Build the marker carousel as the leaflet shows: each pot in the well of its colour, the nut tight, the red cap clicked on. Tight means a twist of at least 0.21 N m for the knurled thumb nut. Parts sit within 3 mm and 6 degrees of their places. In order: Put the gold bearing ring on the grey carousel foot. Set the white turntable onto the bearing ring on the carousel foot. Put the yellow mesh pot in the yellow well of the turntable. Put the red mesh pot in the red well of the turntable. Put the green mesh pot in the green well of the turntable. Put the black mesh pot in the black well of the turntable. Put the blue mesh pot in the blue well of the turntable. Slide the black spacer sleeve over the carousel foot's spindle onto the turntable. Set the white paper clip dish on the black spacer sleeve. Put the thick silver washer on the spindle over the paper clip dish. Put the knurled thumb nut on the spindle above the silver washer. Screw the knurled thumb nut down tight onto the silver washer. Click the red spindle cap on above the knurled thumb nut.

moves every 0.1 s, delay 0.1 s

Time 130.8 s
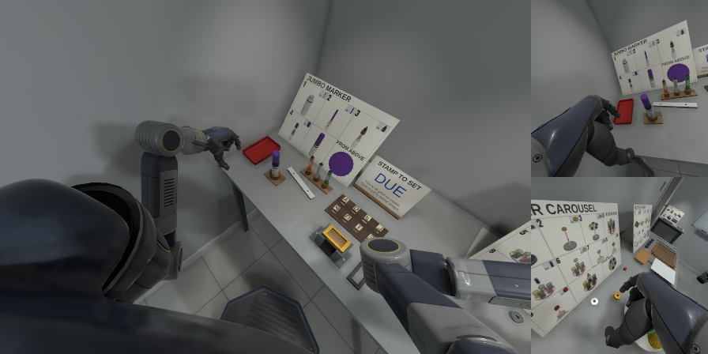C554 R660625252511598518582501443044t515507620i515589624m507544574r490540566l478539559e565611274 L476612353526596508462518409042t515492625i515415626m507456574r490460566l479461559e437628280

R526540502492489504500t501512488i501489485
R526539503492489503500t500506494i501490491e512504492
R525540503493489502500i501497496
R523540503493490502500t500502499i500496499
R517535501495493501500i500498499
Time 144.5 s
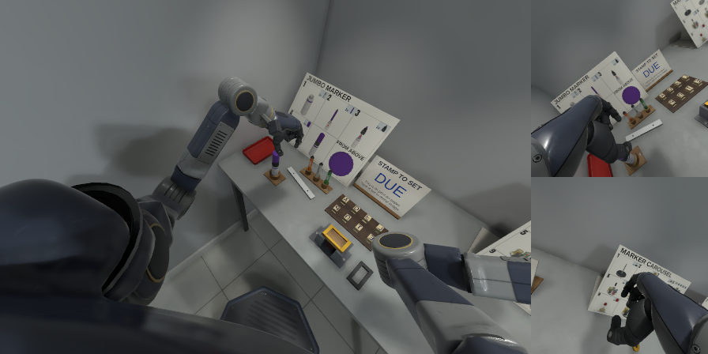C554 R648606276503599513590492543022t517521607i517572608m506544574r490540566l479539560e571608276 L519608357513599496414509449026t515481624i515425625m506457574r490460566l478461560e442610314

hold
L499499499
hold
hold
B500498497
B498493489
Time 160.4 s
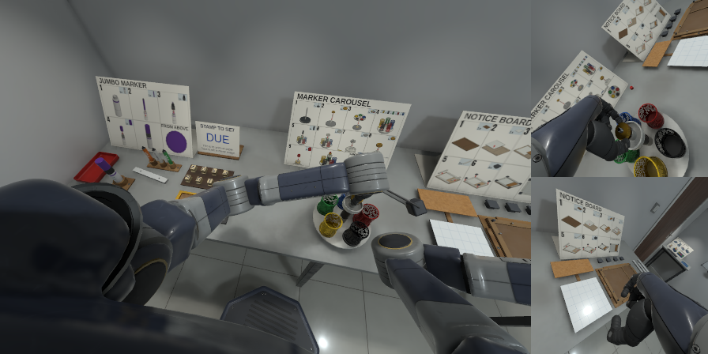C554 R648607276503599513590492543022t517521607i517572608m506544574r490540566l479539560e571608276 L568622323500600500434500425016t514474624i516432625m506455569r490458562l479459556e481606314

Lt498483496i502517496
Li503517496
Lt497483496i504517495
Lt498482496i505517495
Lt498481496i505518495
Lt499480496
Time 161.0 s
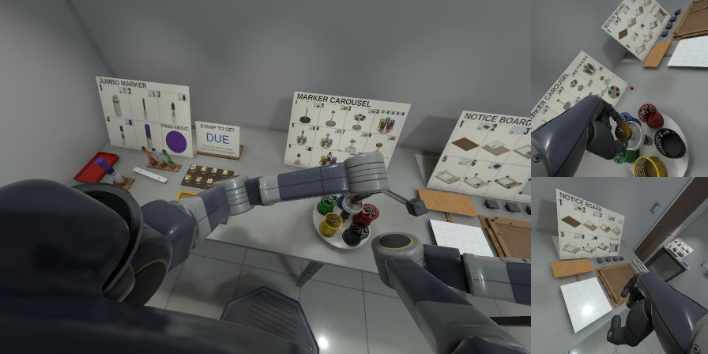C554 R648607276503599514590492543022t517521607i517572608m506544574r490540566l479539560e571608276 L568622323500600500434500425013t510473624i518434625m506455569r490458562l479459556e481606314

Lt500479496i501518494
Lt502479497i499518495
Li498518494
Lt497498500i504502500
Lt495501500i505499500
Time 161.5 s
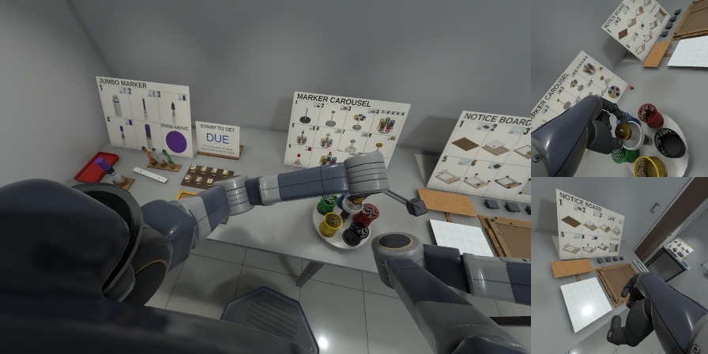C554 R648607276503599514590491543022t517521607i517572608m506544574r490540566l479539560e571608276 L568622323500600500434500425006t501468624i527439625m506455569r490458562l479459556e481606315

Lt496502500i504498500
Lt501504500i499495500
Lt509507500i492492500
Lt515508500i486492500
Lt515507500i486495500
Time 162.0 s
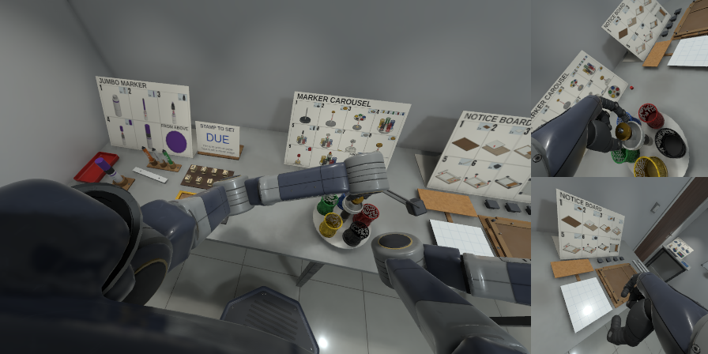C554 R648607276503599513590492543022t517521607i517572608m506544574r490540566l479539560e571608276 L568622323500600500434500425012t500471625i529434625m506455569r490458562l479459556e481606314

Lt510499499i492502499
Lt505490498i498511498
Lt502482496i501517496
Lt498483496i502517496
hold
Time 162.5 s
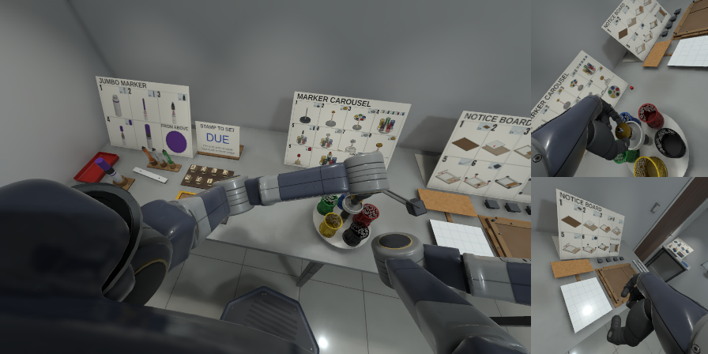C554 R648607276503599513590492543022t517521607i517572608m506544574r490540566l479539560e571608276 L568622323500600500434500425014t514473624i516434625m506455569r490458562l479459556e481607314

Lt498483496i503517495
Lt498482496i504517495
Lt498481496i504518495
Lt498480496i503518495
Lt500479496i502518494
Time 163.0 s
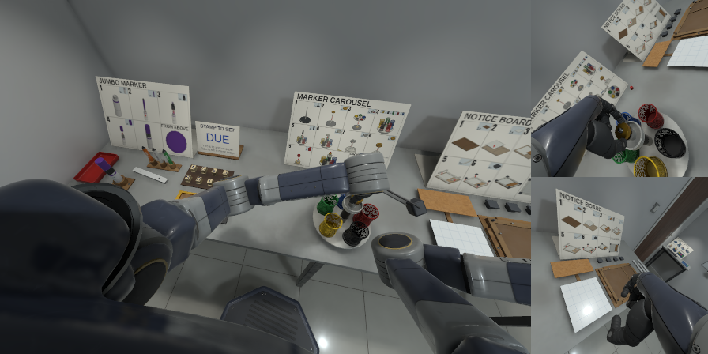C554 R648607276503599514590491543022t517521607i517572608m506544574r490540566l479539560e571608276 L568622323500600500434500425012t508472625i521435625m506455569r490458562l479459556e481606314

Lt501479496i500519494
Li499518494
Lt496496500i503503500
Lt496499500i504500500
Lt496501500i505498500
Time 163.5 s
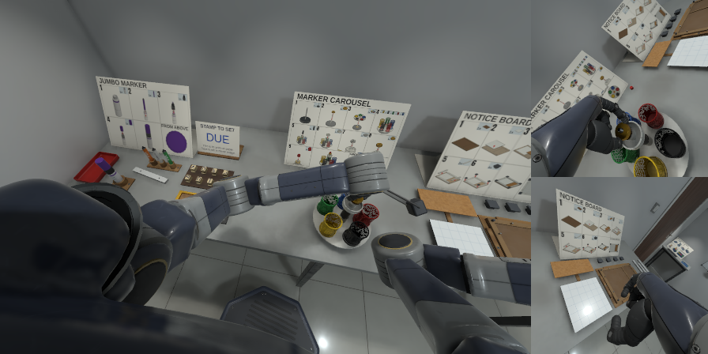C554 R648607276503599513590492543022t517521607i517572608m506544574r490540566l479539560e571608276 L568622323500600500434500425006t499468624i529439625m506455569r490458562l479459556e481606314

Lt499503500i501497500
Lt505507500i495494500
Lt513508500i488492500
Lt516507500i485493500
Lt512502499i489498499
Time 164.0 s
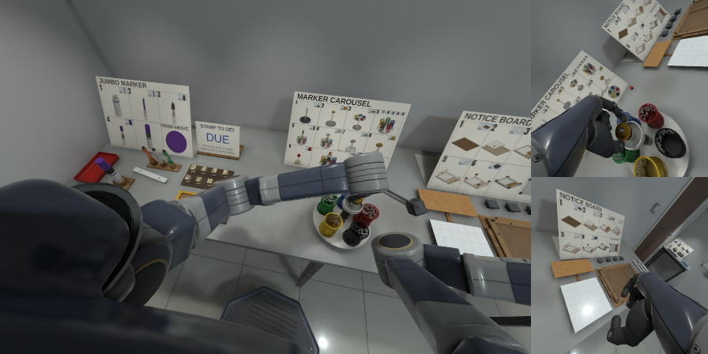C554 R648607276503599513590492543022t517521607i517572608m506544574r490540566l479539560e571608276 L568622323500600500434500425017t506475625i524431625m506455569r490458562l479459556e481606314

Lt506494498i495507498
Lt503485497i500515497
Lt502482496i502518496
Lt498483496
Li503517495
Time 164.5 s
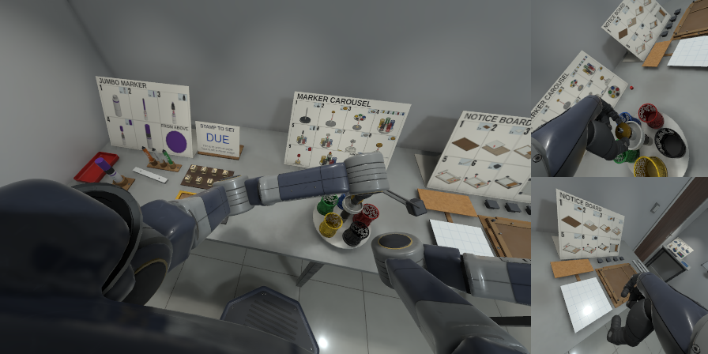C554 R648607276503599513590491543022t517521607i517572608m506544574r490540566l479539560e571608276 L568622323500600500434500425014t514473624i516434625m506455569r490458562l479459556e481607314

Lt498483496i504517495
Lt498482496
Lt498481496i504518495
Lt499480497i503518495
Lt500479497i502519495
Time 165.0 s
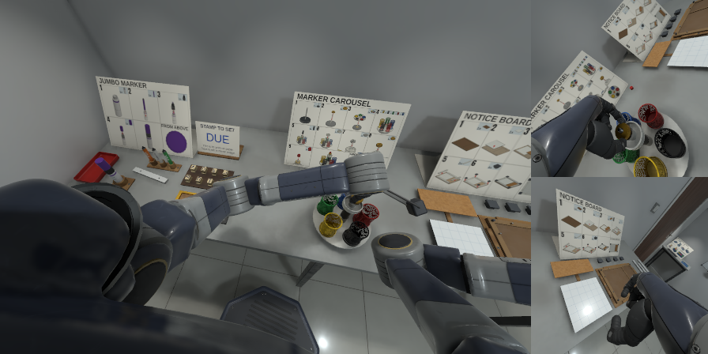C554 R648607276503599514590491543022t517521607i517572608m506544574r490540566l479539560e571608276 L568622323500600500434500425011t507472624i522435625m506455569r490458562l479459556e481606314

Lt502479497i499518495
Li497518495
Lt497498500i503501500
Lt496501500i505499500
Lt497502500i503497499
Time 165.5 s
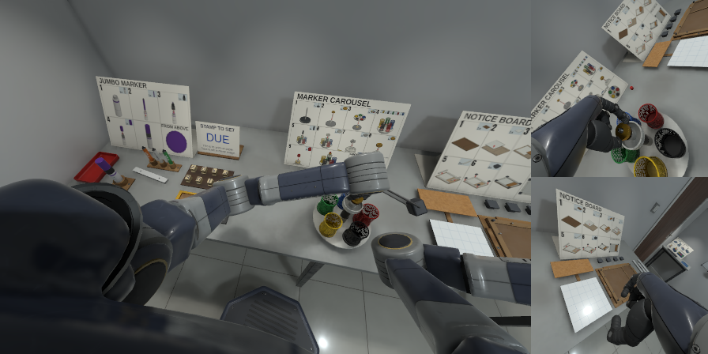C554 R648607276503599513590491543022t517521607i517572608m506544574r490540566l479539560e571608276 L568622323500600500434500425005t498468624i530439626m506455569r490458562l479459556e481606315

Lt503505500i498494500
Lt510508500i491492500
Lt515509500i485492500
Lt514505499i487497499
Lt509497499i493504499
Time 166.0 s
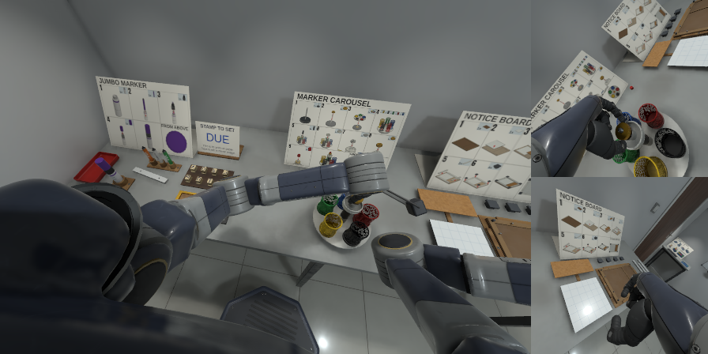C554 R648607276503599513590492543022t517521607i517572608m506544574r490540566l479539560e571608276 L568622323500600500434500425019t509476625i520430625m506455569r490458562l479459556e481607314

Lt504488498i498512498
Lt502482496i501517496
Lt498483496i502517496
Li503517495
Lt498483496i504517495
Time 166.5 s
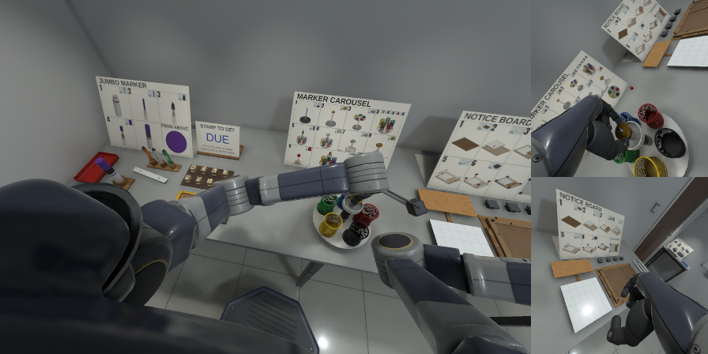C554 R648607276503599514590491543022t517521607i517572608m506544574r490540566l479539560e571608276 L568622323500600500434500425014t513473624i515433625m506455569r490458562l479459556e481607314

Lt498482496
Lt498481496i504518495
Lt498480496i503518495
Lt500479496i503519494
Lt502479497i501519495
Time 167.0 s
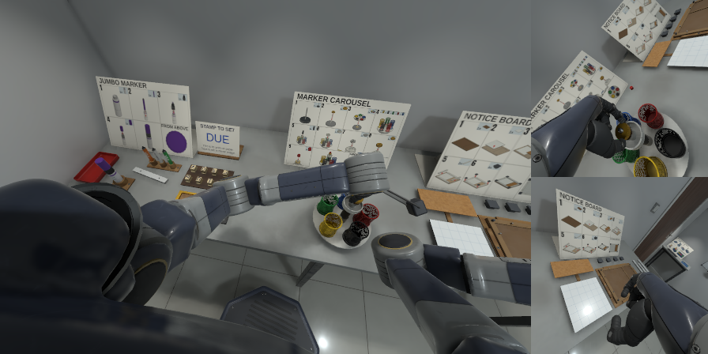C554 R648607276503599514590491543022t517521607i517572608m506544574r490540566l479539560e571608276 L568622323500600500434500425011t505471624i523436625m506455569r490458562l479459556e481606314

Lt504479497
Lt497497500i503503500
Lt495500500i503499500
Lt496501500i504498500
Lt500504500i500496500
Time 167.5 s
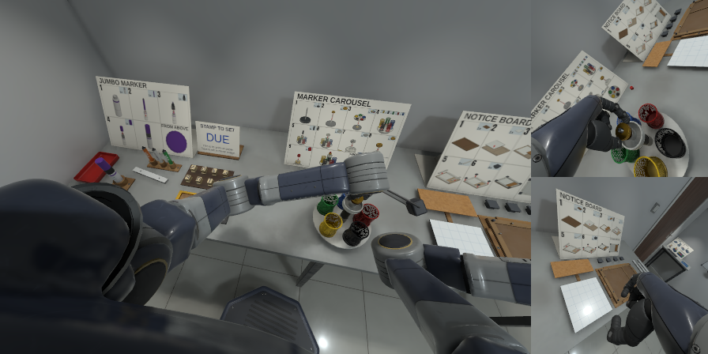C554 R648607276503599513590491543022t517521607i517572608m506544574r490540566l479539560e571608276 L568622323500600500434500425006t498468625i531439626m506455569r490458562l479459556e481606314

Lt507507500i493493500
Lt514509500i487492500
Lt515507499i485494499
Lt511501499i490500499
Lt506491498i496509498
